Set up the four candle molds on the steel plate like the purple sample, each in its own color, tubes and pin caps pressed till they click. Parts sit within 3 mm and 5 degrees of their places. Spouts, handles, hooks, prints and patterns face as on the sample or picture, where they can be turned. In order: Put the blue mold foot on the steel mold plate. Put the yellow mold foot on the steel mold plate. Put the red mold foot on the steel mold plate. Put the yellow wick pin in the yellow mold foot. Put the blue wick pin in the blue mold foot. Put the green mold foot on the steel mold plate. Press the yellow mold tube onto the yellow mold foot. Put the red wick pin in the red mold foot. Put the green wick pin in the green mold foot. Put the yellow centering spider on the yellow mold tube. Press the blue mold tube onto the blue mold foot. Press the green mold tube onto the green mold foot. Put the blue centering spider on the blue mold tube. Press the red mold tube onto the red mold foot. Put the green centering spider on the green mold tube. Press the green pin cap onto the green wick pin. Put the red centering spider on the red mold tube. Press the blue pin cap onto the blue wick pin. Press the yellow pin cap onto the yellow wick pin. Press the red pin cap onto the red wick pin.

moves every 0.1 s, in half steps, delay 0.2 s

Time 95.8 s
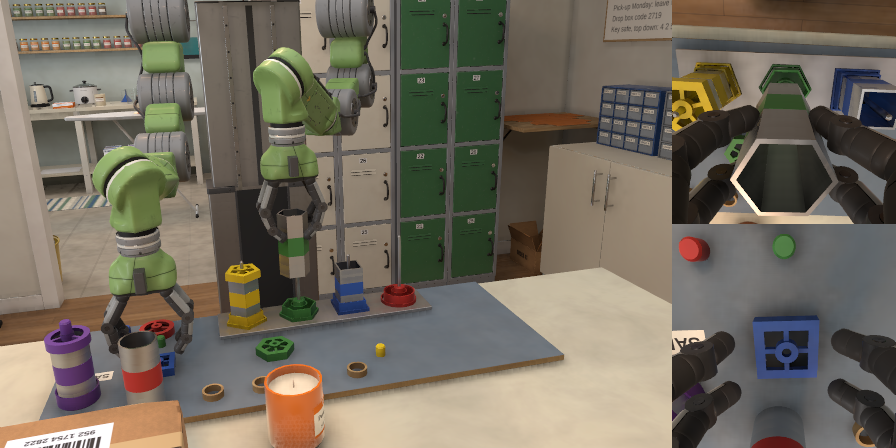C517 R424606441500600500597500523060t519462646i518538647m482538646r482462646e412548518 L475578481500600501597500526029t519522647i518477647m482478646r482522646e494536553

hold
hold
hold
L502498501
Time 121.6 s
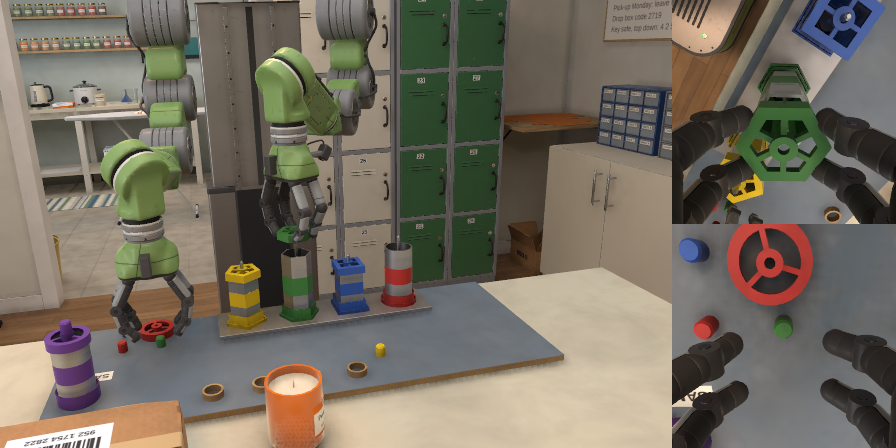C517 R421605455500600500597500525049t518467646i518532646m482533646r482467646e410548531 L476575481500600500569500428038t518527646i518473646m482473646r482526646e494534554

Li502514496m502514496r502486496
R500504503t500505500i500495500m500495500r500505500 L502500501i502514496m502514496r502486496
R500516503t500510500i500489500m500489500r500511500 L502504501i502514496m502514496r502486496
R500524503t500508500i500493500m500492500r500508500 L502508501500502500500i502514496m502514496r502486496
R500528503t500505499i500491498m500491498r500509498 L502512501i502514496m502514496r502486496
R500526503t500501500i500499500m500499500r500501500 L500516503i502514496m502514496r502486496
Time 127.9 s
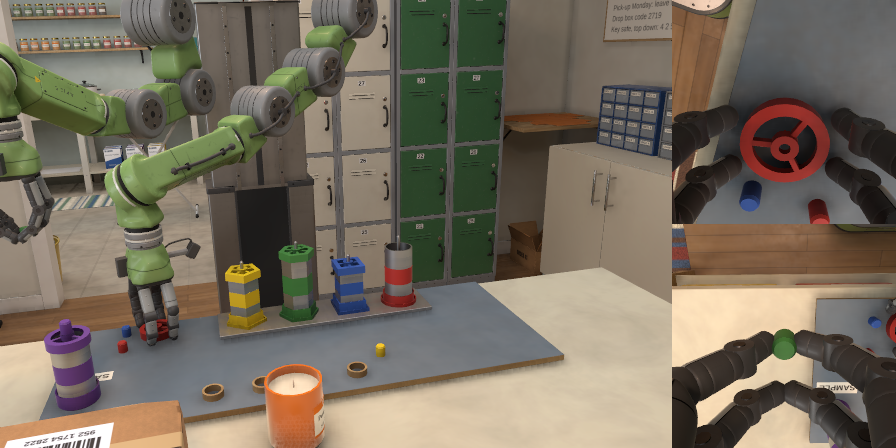C517 R367568468500600500597500525009t518488646i518513646m482506645r482494645e395529536 L415613470500600500553500415058t518537647i518463647m482463646r482537646e460530530

L503498503500502500500t500495500i500505500m500505500r500495500
hold
L503498503500502500500t500495500i500505500m500505500r500495500
Lt500495500i500505500m500505500r500495500
Lt500495500i500505500m500505500r500495500
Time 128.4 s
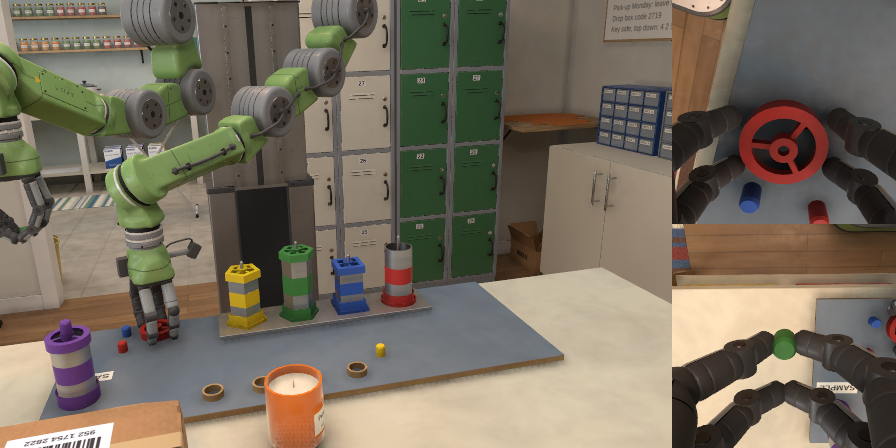C517 R367568468500600500597500525009t518488646i518513646m482506645r482494645e395529536 L415613470500600500552500415051t518533647i518466647m482467647r482534646e460530530

Lt500499500i500505500m500501500r500495500
Lt500498499i500502499m500503499r500498499
L502498504t500493498i500508498m500509498r500492498
Lt500489497i500513496m500515496r500487496
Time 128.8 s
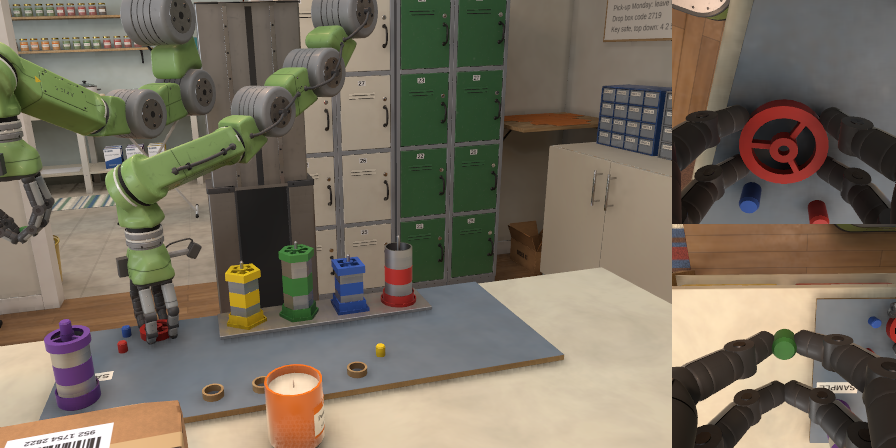C517 R367568468500600500597500525009t518488646i518513646m482506645r482494645e395529536 L415613470500600500552500414044t518530647i518470647m482469647r482530647e460529530

L500494503t500488497i500515496m500516496r500485496
L502476501
R503498503 L503456503500498500500r500486497
R513498503 L505438504
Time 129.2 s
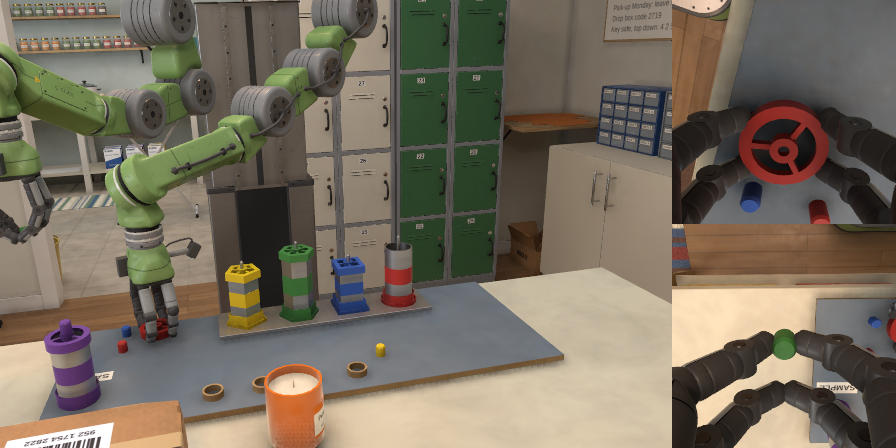C517 R367568468500600500597500525009t518488646i518513646m482506645r482494645e395529536 L415613470500600500552500414041t519528646i518472646m482471646r482529646e460529530

R527500505 L509428505
R553500509 L528420508500502500500
R577502511 L552420513
R599502511 L578422519500504500500
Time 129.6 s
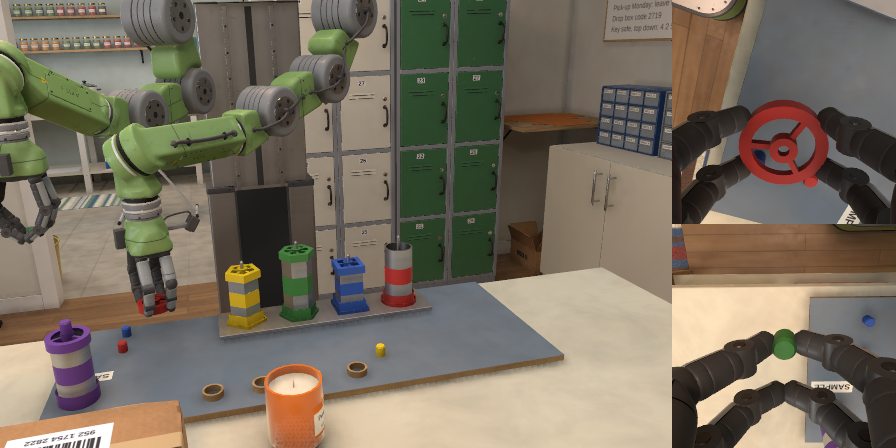C517 R370569468500600500597500525009t518488646i518513646m482506645r482494645e396530537 L416599470500600500552500415040t519528646i518472646m482471646r482528646e462530532

R610500513 L601426523501506498500
R615502514 L613436525501508498500
R616504512 L617448526501508498500
R614504511 L619462527503508497500
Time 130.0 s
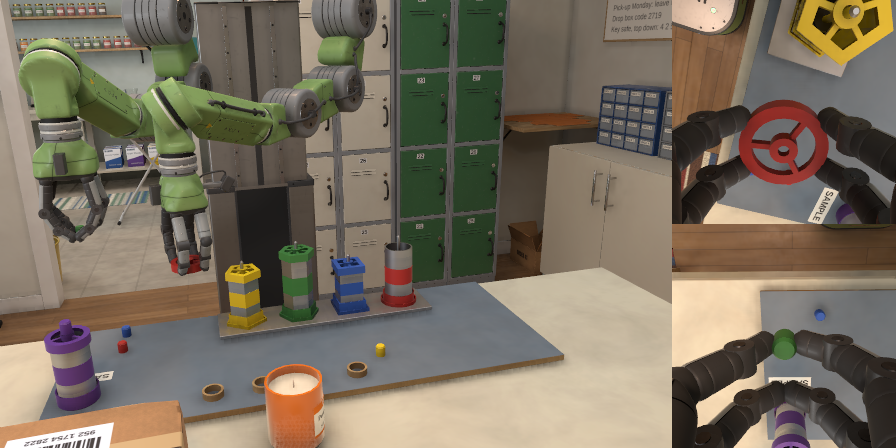C517 R392569470499600500597501525009t518488646i518513646m482506645r482494645e402532542 L434583474499600499549500413040t519528646i518472646m482471646r482528646e473532539

R614504511 L618470525503506497500
R613504512 L620478526501506498500
R614502511 L620484526501508498500
R614502511e527500486 L621492527503508497500
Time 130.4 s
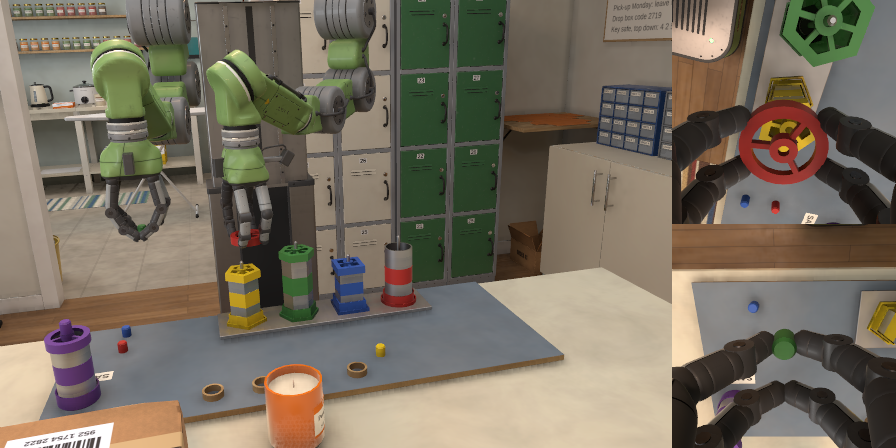C517 R414570472499600500597501525009t518488646i518513646m482506645r482494645e407534544 L456575479499600499545500411040t519528646i518472646m482471646r482528646e486532548

R616502512e527492486 L621496527503508497500e540500537
R616502512e533494483 L620500526500508497500e537504534
R614504511e537494479 L620506526501508498500e534508531
R613502509e541490477 L620508526501508498500e529508525
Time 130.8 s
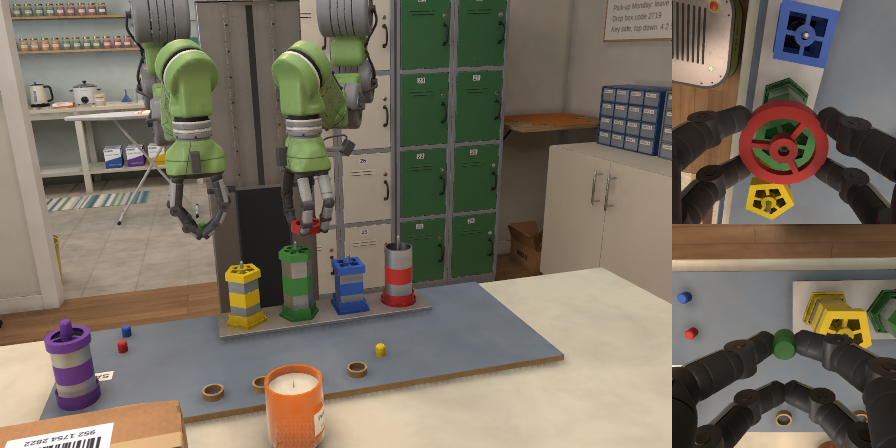C517 R441571474499600500597501525009t518488646i518513646m482506645r482494645e413534542 L485573485499600500539500408040t519528646i518472646m482471646r482528646e496531557

R610502510e545490475 L617510526501506498500e526506522
R600502509e544488477 L605512524500506497500e521508515
R586500507e541488480 L590512521500506497500e519512508
R560500507e529492488 L564514515
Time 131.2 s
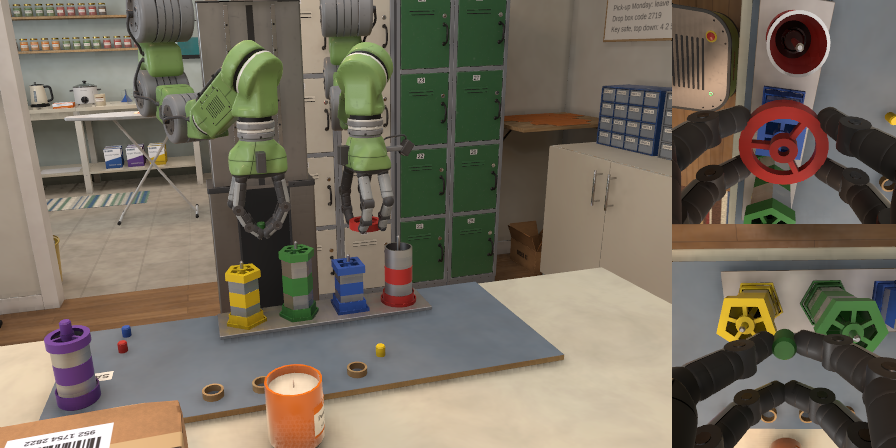C517 R466572476499600500597501525009t518488646i518513646m482506645r482494645e422532537 L510575490499600500535500406040t519528646i518472646m482471646r482528646e503533564

R534498503e516496493 L536514510501502498500
R512498502e507500495 L513508506
Re501502498
L497498500500500497500
